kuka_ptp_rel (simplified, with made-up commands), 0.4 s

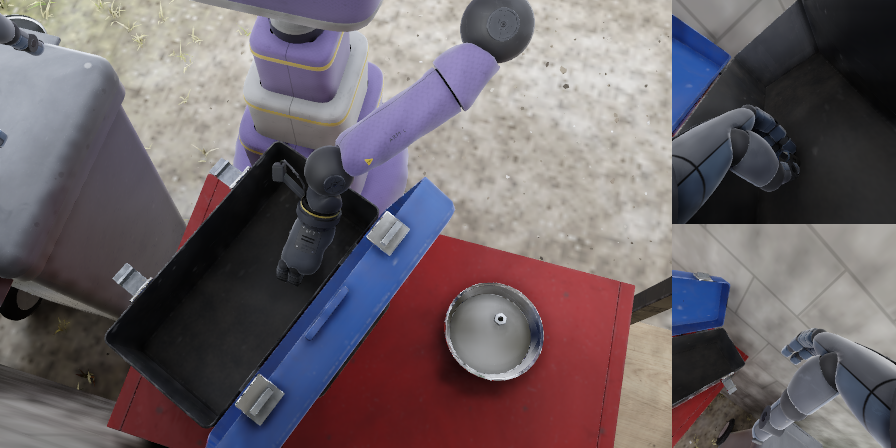R joints 89 8 -54 77 45 -103 50, 570 -53 474, 0 0 -100, 100 0 0, 83, tips 17 -11 104, 26 92 107, 7 92 107. L joints 53 31 -82 74 29 -42 62, 552 188 29, 0 -6 -100, -100 7 -1, 9, tips 16 -25 105, 26 -50 106, 7 -50 106. Torso joints 538. Camera 778 362 954, -31 -14 -94, -29 96 -4

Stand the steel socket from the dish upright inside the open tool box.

R: PTP_REL {A1 -0.03, A2 0.08, A3 0.02, A4 0.26, A5 0.02, A6 -0.12, A7 0.11}
L: PTP_REL {A1 -0.05, A2 0.08, A3 0.03, A4 0.21, A5 -0.15, A6 -0.10, A7 0.12}
L: GRIP(22.3)
L: SET_thumb({thumb_x 1.4, thumb_y 19.3, thumb_z 3.0})
L: SET_index({index_x 0.0, index_y -16.9, index_z 3.2})
L: SET_middle({middle_x 0.0, middle_y -12.9, middle_z 1.2})
